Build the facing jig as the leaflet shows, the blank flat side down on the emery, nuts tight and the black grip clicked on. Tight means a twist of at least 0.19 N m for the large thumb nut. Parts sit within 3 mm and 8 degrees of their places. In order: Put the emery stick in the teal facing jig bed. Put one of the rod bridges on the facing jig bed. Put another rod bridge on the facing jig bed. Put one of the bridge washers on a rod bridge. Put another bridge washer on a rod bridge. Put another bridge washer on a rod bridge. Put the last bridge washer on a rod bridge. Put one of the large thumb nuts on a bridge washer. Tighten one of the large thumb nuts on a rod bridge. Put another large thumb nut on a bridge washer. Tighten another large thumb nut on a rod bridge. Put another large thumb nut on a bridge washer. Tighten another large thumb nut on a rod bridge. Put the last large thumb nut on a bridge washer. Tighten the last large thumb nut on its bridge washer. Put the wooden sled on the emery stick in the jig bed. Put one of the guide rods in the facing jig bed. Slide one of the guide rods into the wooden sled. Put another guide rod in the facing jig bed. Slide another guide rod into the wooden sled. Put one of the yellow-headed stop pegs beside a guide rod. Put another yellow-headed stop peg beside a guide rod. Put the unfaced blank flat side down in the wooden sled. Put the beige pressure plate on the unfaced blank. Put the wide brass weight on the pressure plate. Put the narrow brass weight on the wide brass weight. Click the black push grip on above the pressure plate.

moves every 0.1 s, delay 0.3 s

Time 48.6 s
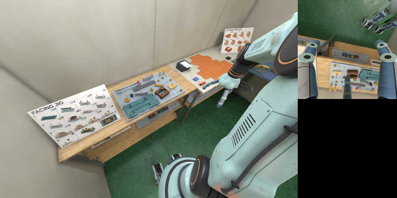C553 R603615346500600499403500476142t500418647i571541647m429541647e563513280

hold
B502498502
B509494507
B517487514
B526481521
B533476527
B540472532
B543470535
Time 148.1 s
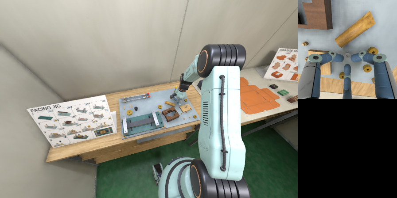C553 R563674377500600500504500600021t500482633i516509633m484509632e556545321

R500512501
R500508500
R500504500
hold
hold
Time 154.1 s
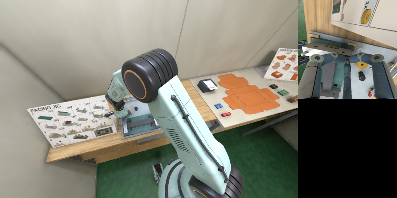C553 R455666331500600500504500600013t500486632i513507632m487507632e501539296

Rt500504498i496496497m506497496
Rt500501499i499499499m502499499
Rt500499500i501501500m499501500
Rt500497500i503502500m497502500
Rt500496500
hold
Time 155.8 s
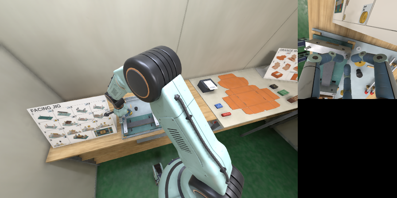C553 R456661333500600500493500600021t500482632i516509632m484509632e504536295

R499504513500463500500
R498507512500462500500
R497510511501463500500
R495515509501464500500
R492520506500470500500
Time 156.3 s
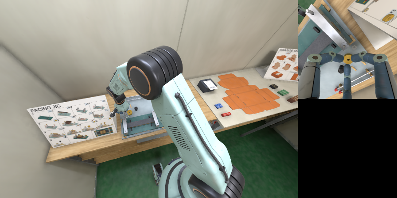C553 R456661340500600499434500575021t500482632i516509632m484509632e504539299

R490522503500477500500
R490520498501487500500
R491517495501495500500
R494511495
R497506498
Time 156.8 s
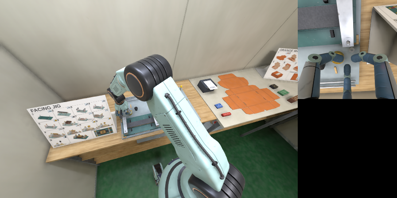C553 R452670343500600500404500529021t500482632i516509632m484509632e499548302

R499503499
hold
hold
hold
hold
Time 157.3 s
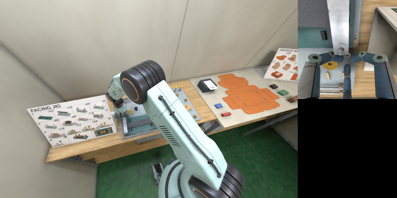C553 R450675342500600500404500527021t500482632i516509632m484509632e496550303

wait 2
R499502500
R500505499
R500510499
R500513500
R500511500
R500507500
R500503500
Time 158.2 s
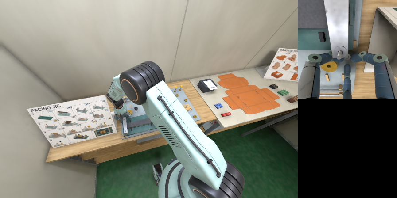C553 R450678341500600500404500527021t500482632i516509632m484509632e495552304

R500502500t500500501
hold
hold
Rt500505500i496498500m504498500
hold
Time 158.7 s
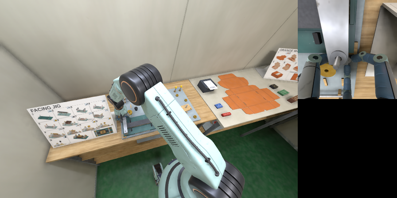C553 R450680342500600500404500527021t500482632i516509632m484509632e495554304

Rm504498500
Rt500499500i496498500m504498500
Rt500500499i499499499m502499499
Rt500503498i496498497m504498497
R500500500i496498497
R500496500t500503499
R502487501m505498497
R506475502t500503498i495497497m505497497
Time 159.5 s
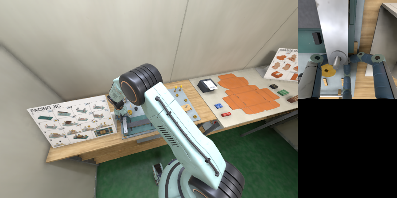C553 R450680342500600500404500527014t500486632i513507632m487507632e495553304

R511465500t500504497i494497496m506497496
R514459496t500505497i493496496m507496496
R514461486
R512471472
R510483463
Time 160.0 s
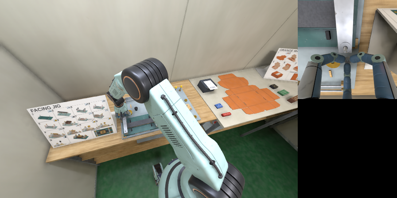C553 R454666341500600501404500527014t500486632i513507632m487507632e501542300

R507494461
R506501463
R505503465
R504504467
R504504469
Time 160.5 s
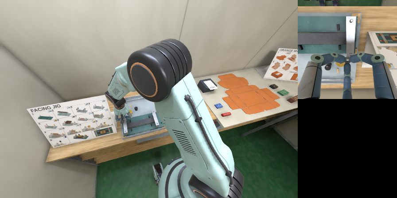C553 R459658325500600501404500527013t500486632i513507632m487507633e506530289

R503503474
R502502483
R502501491
R501501496
hold
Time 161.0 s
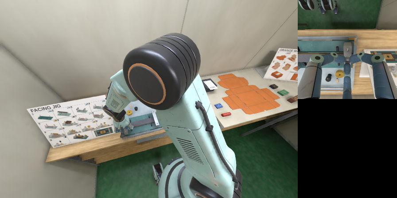C553 R461659309500600501404500527013t500486632i513507632m487507633e506527284

hold
hold
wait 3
R499501500
R500503500
R500506500
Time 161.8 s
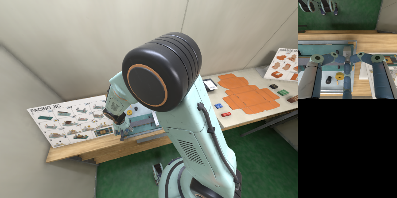C553 R462660307500600500404500527013t500486632i513507632m487507633e506527283

R500508501
R500508501
R500508500
R500508500
R500508500
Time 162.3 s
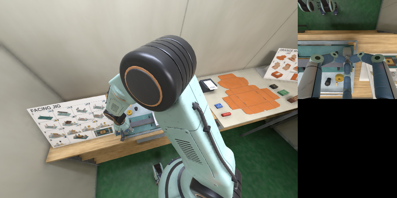C553 R461663308500600500404500527013t500486632i513507632m487507633e505528285

R500507500
R500504500
R500502500
hold
hold
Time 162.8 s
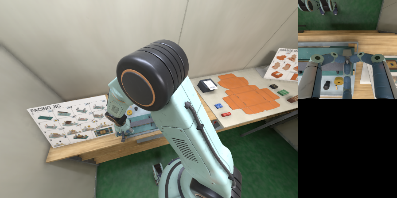C553 R462666307500600500404500527013t500486632i513507632m488507633e503530286

hold
Rt500503498i496499498m503498498
Rt500501500i499500500m501500500
Rt500498500i502501500m498501500
Rt500495500i504502500m496502500
Rt500491500i507504500m492505500
Rt500493500m494504500
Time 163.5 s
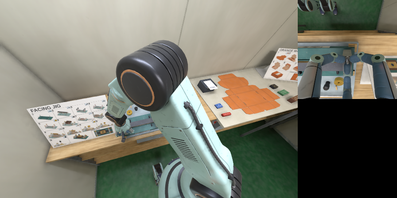C553 R461667307500600500404500527015t500485632i514508633m487507633e503530286

hold
Ri501501500
hold
hold
R500498500
R500493500
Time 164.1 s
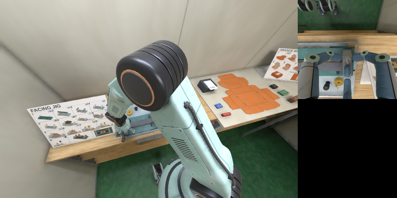C553 R461667307500600500404500527030t500477632i520511633m480511633e503530286

R503487501
R510482502
R521484505
R535490510
R545496512
R551498513
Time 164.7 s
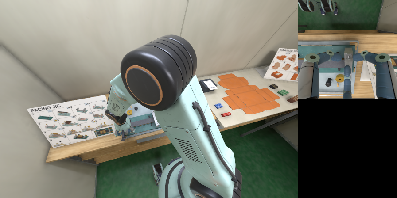C553 R465661308500600500404500527030t500477632i520511633m480512633e509525284

R554499514
R554500514
R553500514
R553500513
R553500513
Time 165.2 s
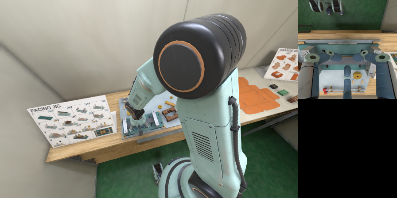C553 R493659316499600500404499527030t500477632i520511633m480512633e523520286

R553501514
R554502514
R553503514
R553505514
R553506514
